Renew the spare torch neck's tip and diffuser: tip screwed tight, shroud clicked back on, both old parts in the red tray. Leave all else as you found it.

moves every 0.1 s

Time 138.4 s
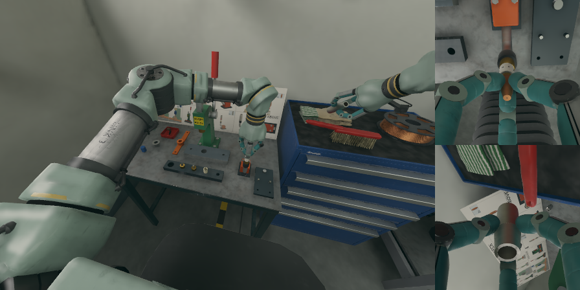C542 R616561370493571570416533457020t500483645i515509645m484510646e633548265 L533599347500600500598500518005t500510646i509494646m491495646e465530330 E514542

Rt499518490 L498497499500516499500t500476485i472519476
Rt499518490 L498498499500511499500
Rt499518490 L498497499500509499500
Rt499518490 L498498499500509500500
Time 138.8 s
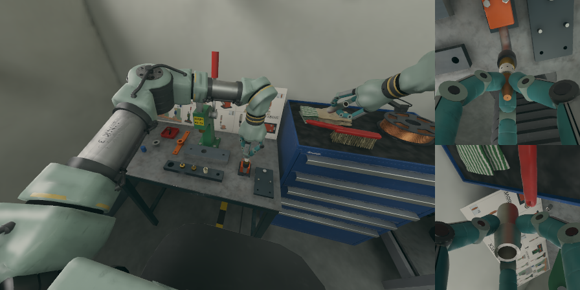C542 R616561370493571570416533457020t500483645i515509645m484510646e633548265 L533599347500600500600500504005t500510646i509494646m490495646e465530330 E514542

Rt499518490 L498498499500509500500
Rt499518490 L499498499500510500500
Rt499518490 L498498499500510500500
Rt499518490 L498498499500510500500
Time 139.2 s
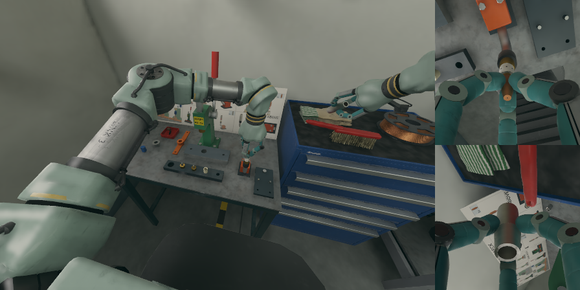C542 R616561370493571570416533457020t500483645i515509645m484510646e633548265 L533599347500600500600500492005t500510646i509494646m490495646e465530330 E514542

Rt499518490 L498498498500509500500
Rt499518490m526485483 L498498498500509500500
Rt499518490 L498498498500509500500
Rt499518490 L498497499500510500500
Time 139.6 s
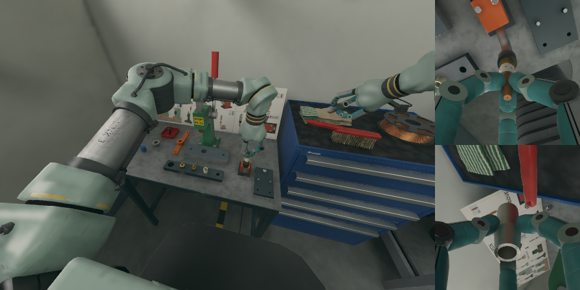C542 R616561370493571570416533457020t500483645i515509645m484510646e633548265 L533599347500600500598500482005t500510646i509494646m490495646e465530330 E514542

Rt499518490 L498497499500510500500i472519475m529515477
Rt499518490 L498498499500510500500
Rt499518490 L498498499501510499500
Rt499518490 L498498499501510499500
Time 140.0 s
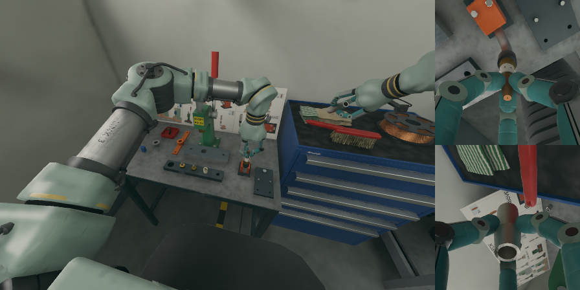C542 R616561370493571570416533457020t500483645i515509645m484510646e633548265 L533599347500600500595500469005t500510646i509494646m490495646e465529330 E514542

Rt499518490 L498497499500510500500
Rt499518490 L498497499500509500500
Rt499518490 L498498499500509500500i473520475m529514477
Rt499518490 L498498498500510500500
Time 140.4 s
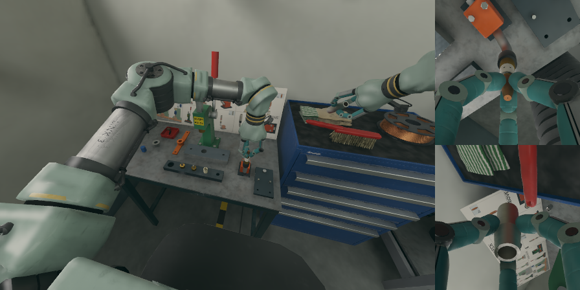C542 R616561370493571570416533457020t500483645i515509645m484510646e633548265 L533599347500600500591500459005t500510646i509494646m490496646e465529330 E514542

Rt499518490 L498497498500510500500
Rt499518490i477488485 L498497498500510500500
Rt499518490 L498497498500510500500
Rt499518490 L498497498500509500500
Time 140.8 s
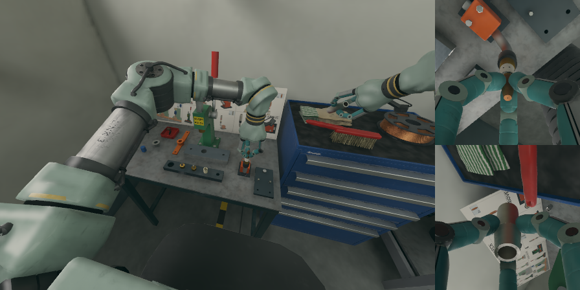C542 R616561370493571570416533457020t500483645i515509645m484510646e633548265 L533599347500600500586500449005t500510646i509494646m490496646e465529329 E514542

Rt499518490 L498497498500507500500
Rt499518490 Li474520476m530512477
Rt499518490
Rt499518490
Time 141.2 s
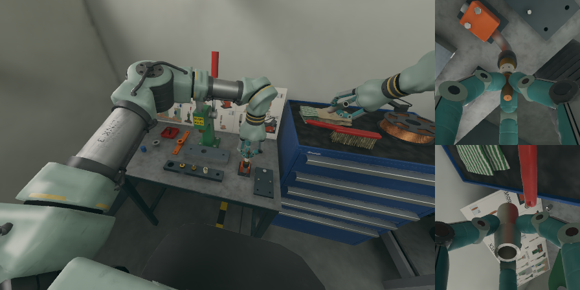C542 R616561370493571570416533457020t500483645i515509645m484510646e633548265 L533599347500600500583500445005t500510646i509494646m490496646e465528329 E514542

Rt499518490
Rt499518490
Rt499518490 L498497498500503500500
Rt499518490 L498497498500506500500
Rt499518490 L498497498500509500500
Rt499518490 L498497498500510500500
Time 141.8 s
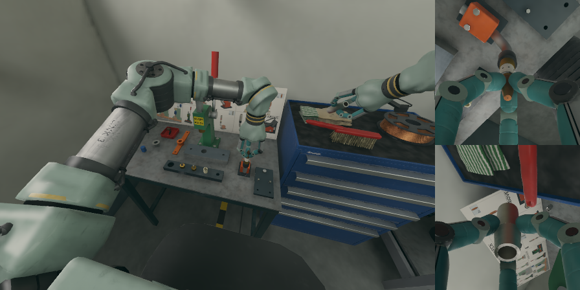C542 R616561370493571570416533457020t500483645i515509645m484510646e633548265 L533599347500600500580500440005t500510646i509494646m490496646e465528329 E514542

Rt499518490 L498497498500510500500i474521476m531511477
Rt499518490 L498497499500510500500
Rt499518490 L498497499500510500500
Rt499518490 L498497499500510500500
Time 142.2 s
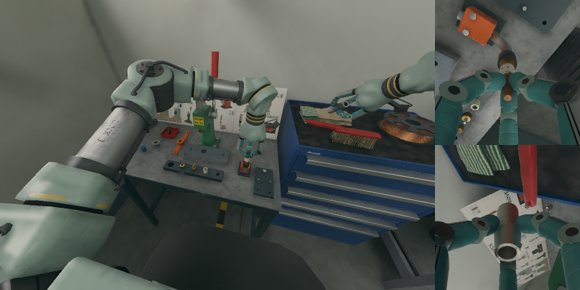C542 R616561370493571570416533457020t500483645i515509645m484510646e633548265 L533599347500600500573500431005t500510646i509494646m490496646e465528329 E514542

Rt499518490 L498497498501510499500
Rt499518490 L498497498501509499500
Rt499518490 L498497499500507500500i475522476
Rt499518490
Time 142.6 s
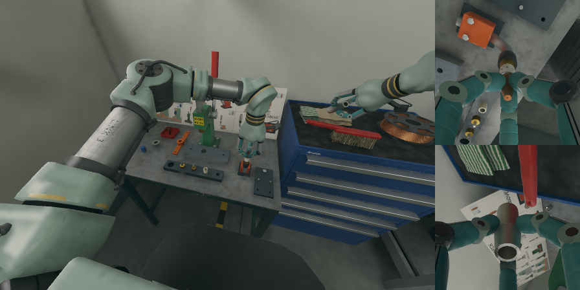C542 R616561370493571570416533457020t500483645i515509645m484510646e633548265 L533599347500600500565500424005t500510646i508494646m490496646e465528329 E514542

Rt499518490 Lm532510477
Rt499518490
Rt499518490
Rt499518490m525485483
Rt499518490 L498497498501503500500
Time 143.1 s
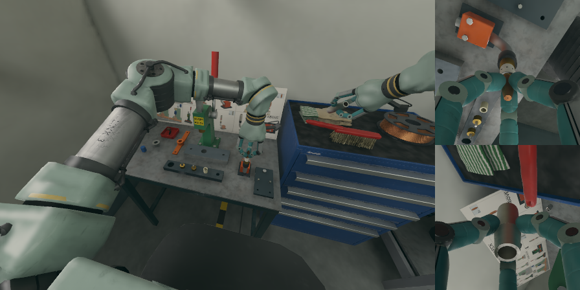C542 R616561370493571570416533457020t500483645i515509645m484510646e633548265 L533599347500600500564500423005t500510646i508494646m489496646e465528329 E514542

Rt499518490 L498497498501506500500
Rt499518490i477487485 L498497499500509500500t499476484i476523475m533509476
Rt499518490 L498497499500509500500
Rt499518490 L498497499500509499500
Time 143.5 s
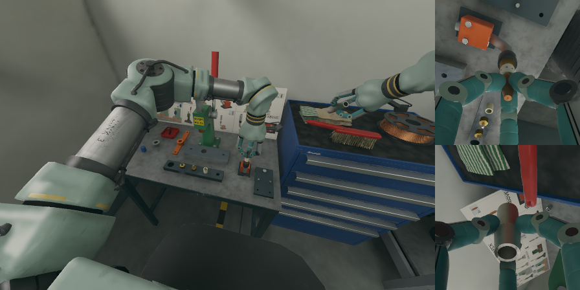C542 R616561370493571570416533457020t500483645i515509645m484510646e633548265 L533599347500600500557500418005t500510646i508494646m489496646e465528329 E514542

Rt499518490 L498497498500509499500
Rt499518490 L498497499500510500500t499476484i477524476m533508476
Rt499518490 L498497499500509500500
Rt499518490
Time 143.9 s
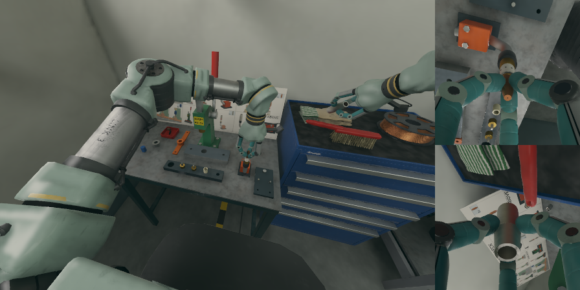C542 R616561370493571570416533457020t500483645i515509645m484510646e633548265 L533599347500600500549500413005t500510646i508493646m490496646e465528329 E514542

Rt499518490
Rt499518490 L498497499500502500500t499476484i477526475
Rt499518490
Rt499518490 Lt499476484m533507476
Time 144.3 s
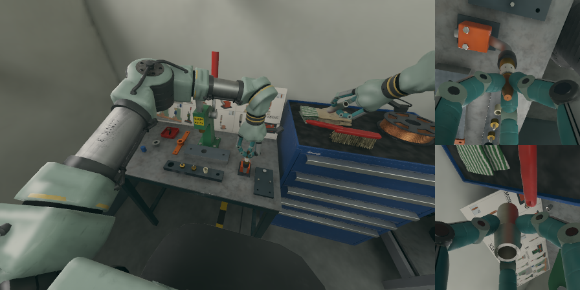C542 R616561370493571570416533457020t500483645i515509645m484510646e633548265 L533599347500600500547500412005t500510646i508493646m490496646e465528329 E514542

Rt499518490
Rt499518490
Rt499518490 L498497499501503500500t499476484i478527475m533506477
Rt499518490 L498497499501506500500t499476484
Rt499518490 L498497499500508500500t499476484
Rt499518490 L498497499500509500500t499476484i478528475m534505477
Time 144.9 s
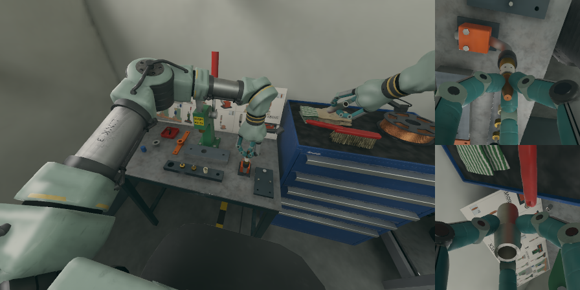C542 R616561370493571570416533457020t500483645i515509645m484510646e633548265 L533599347500600500542500409005t500510646i508493646m490496646e465527329 E514542

Rt499518490 L498497499500510500500t499476484
Rt499518490 L498497499500510500500t499476484
Rt499518490 L498497499500510499500t499476484
Rt499518490 L498497499500509499500t498476484m534504477
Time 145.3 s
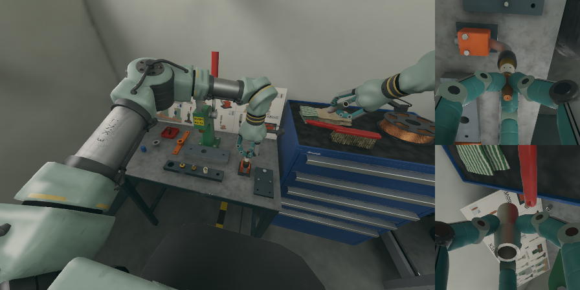C542 R616561370493571570416533457020t500483645i515509645m484510646e633548265 L533599347500600500532500405005t500510646i509495646m489497646e465527329 E514542

Rt499518490 Lt498476484
Rt499518490m526486483 Lt498476485
Rt499518490 Lt498476484m535503476
Rt499518490 Lt498476484i477527474
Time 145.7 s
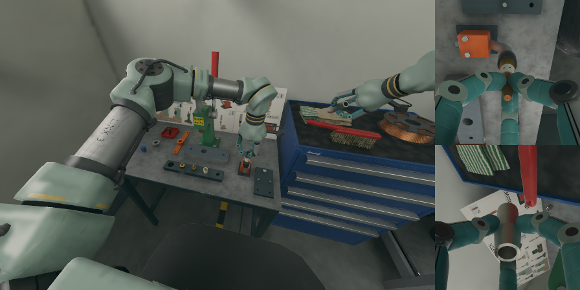C542 R616561370493571570416533457020t500483645i515509645m484510646e633548265 L533599347500600500528500404005t500510646i509495646m489497646e465527329 E514542

Rt499518490 Lt498476484
Rt499518490 Lt499482489i479520480m529505482
Rt499518490 Lt500494497i493508495m510502496
Rt499518490 Lt500501500i501500500m500499500
Rt499518490 Lt500502500i502499500m499498500
Rt499518490 L498498498500501500500t500502500i503499500m498497500
Rt499518490 Lt500503499i503499499m497497499
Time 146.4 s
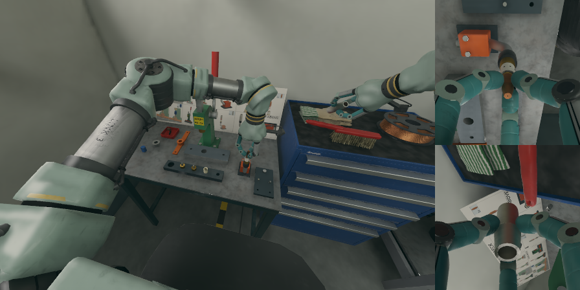C542 R616561370493571570416533457020t500483645i515509645m484510646e633548265 L533599347501600500528500404011t500513647i511493646m487496646e465527329 E514542

Rt499518490m525485483 Lt500507499i507497500m495495500
Rt499518490 L499500499t500507500i506497500
Rt499518490 Lm497496501
Rt499518490
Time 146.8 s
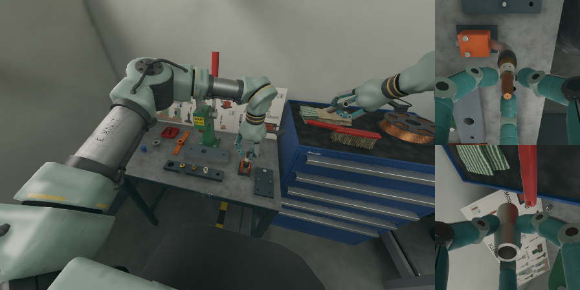C542 R616561370493571570416533457020t500483645i515509645m484510646e633548265 L533599347500600500527500404024t500520646i517490646m483491646e465527329 E514542

Rt499518490
Rt499518490
Rt499518490
Rt499518490
Rt499518490
Rt499518490
R497498498t499518490 L499496499
R488499494497500499500t499518490 L499487499
R477499488493500499500t499518490 L498476499
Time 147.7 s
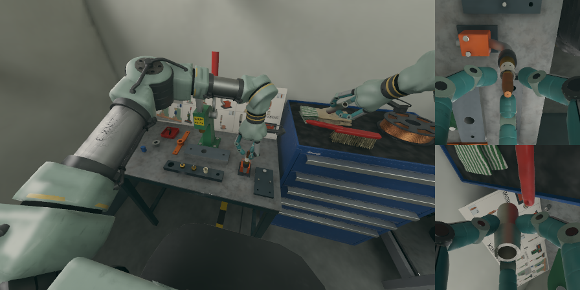C542 R615562369493572569416533457020t500483645i515509645m484510646e633548265 L533598347500600500527499404025t500521647i518490646m482490647e465526329 E514542

R462499482489500498500t499518490 L493468498501500499500
R451499476485500498500t499518490 L486466498502500497500
R443500473482500498500t499518490 L469471497506501491500
R440501472481500498500t499518490 L453478497510502484500
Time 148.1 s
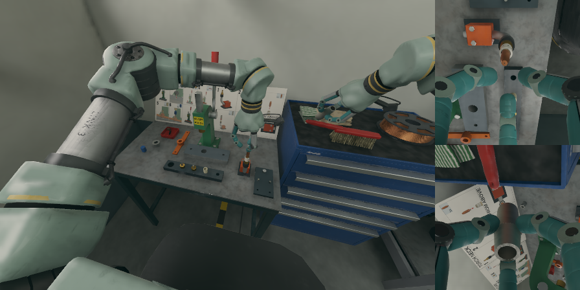C542 R599563361495583555416526452020t500483645i515509645m484510646e630542269 L527587347506600504527502404025t500521647i518490646m482490647e458520328 E514542

R439502474480500498500t499518490 L439484496513502479500
R438504476481500498500t499518490 L433487494514503477500
R440506479482500498500t499518490 L431488493514503477500
R443508481483500498500t499518490 L432489493515503477500
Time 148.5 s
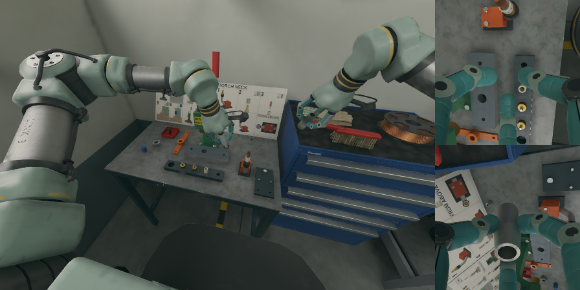C542 R579565353497593535417517447020t500483645i515509645m484510646e623534278 L507582346533592520525511404025t500521647i518490646m482490647e423523324 E514542

R446510485485500499500t499518490 L433489493515502477500
R448511489487500499500t499518490 L433490493515502478500
R449513492489500499500t499518490 L435490494514502479500
R449514494490499499500t499518490 L440492495513502481500
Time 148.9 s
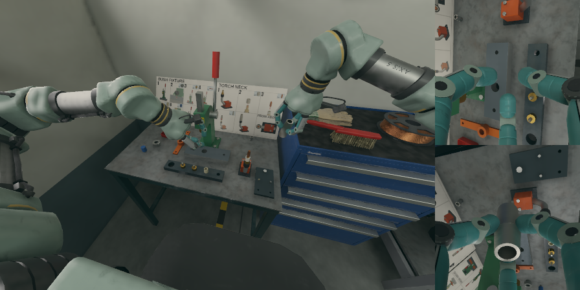C542 R561570349499598521417510445020t500483645i515509645m484510646e611531287 L485579344556576534527522406025t500521647i518490646m482490647e388536306 E514542

R449516495490499499500t499518490 L452493496511501484500
R450516496490500499500t499518490 L466494497508500489500
R451516497490500499500t499518490 L482496497505500494500
R454516497490500500500t499518490
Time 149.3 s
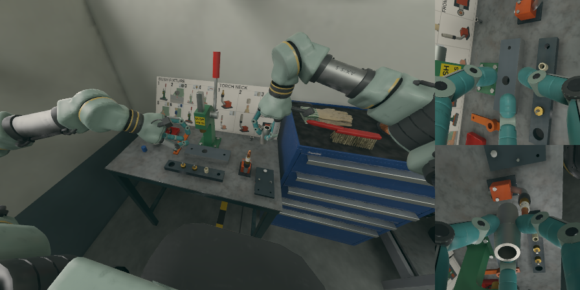C542 R544576348500600508417505444020t500483645i515509645m484510646e598532296 L474577344565564540530527408025t500521647i518490646m482490647e374545289 E514542

R461513497492500500500t499518490
R471509497494500500500t499518490
R483504498t499518490
Rt499518490
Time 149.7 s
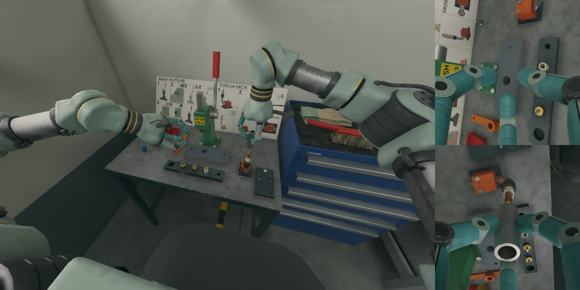C542 R534579347500600501417501444020t500483645i515509645m484510646e587533301 L474577344565564540530527408025t500521647i518490646m482490647e373545288 E514542

R499499498t499518490
Rt499518490
Rt499518490
Rt499518490
Rt499518490
R502499498t499518490 L502499499
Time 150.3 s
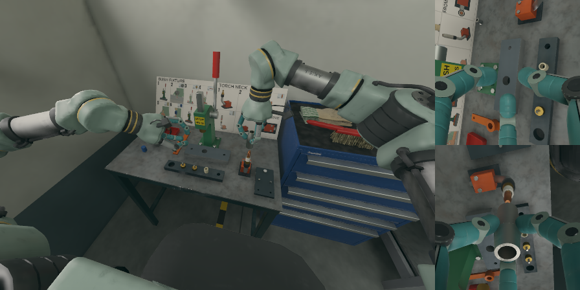C542 R533579347500600501417501444020t500483645i515509645m484510646e586533301 L474577344565564540530527408025t500521647i518490646m482490647e373545288 E514542

R503499498t499518490 L503499498
Rt499518490
Rt499518490
Rt499518490
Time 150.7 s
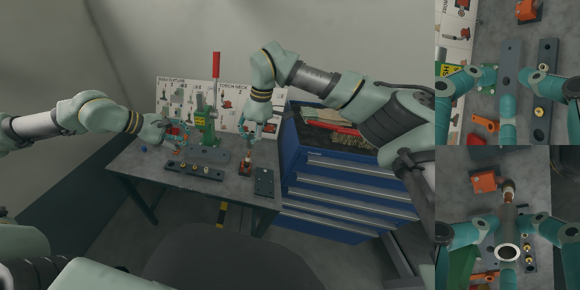C542 R534579347500600502417501444020t500483645i515509645m484510646e587533301 L474577344565564540530527408025t500521647i518490646m482490647e373545288 E514542

R501498498t499518490
Rt499518490 L501499499
R502500498t499518490 Le501495502
R503505498500500501500t499518490
R504512497500500502500t499518490
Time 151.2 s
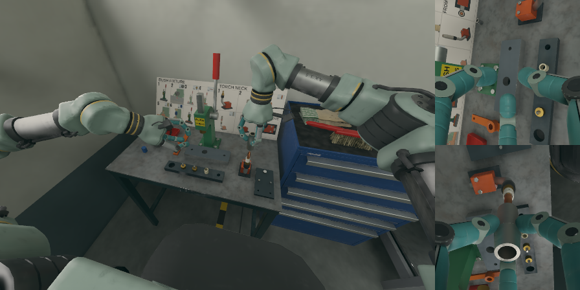C542 R534582347500600501417501444020t500483645i515509645m484510646e588535301 L474579344565564540530527408025t500521647i518490646m482490647e374546288 E514542

R503518497t499518490
R502520498t499518490
R501520498t499518490
R500520498t499518490
